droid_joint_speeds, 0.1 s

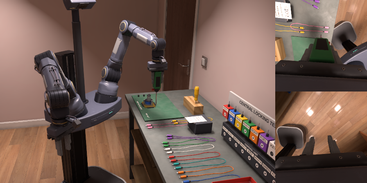R joints 34 32 3 60 -19 78 -38, 480 -539 223, 0 0 -100, 17 -99 0, 36. L joints -23 17 -10 89 -17 79 -23, 448 187 311, 0 0 -100, -64 -77 0, 42. Torso joints 585. Base. Camera 1258 -1084 830, -56 74 -36, 80 60 1

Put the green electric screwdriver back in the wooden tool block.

[0.01, 0.01, 0.00, -0.01, 0.00, 0.00, -0.01, 0.67, -0.01, 0.01, 0.00, 0.00, 0.00, 0.00, 0.01, 0.71, 0.000, -0.004, 0.004, -0.03]
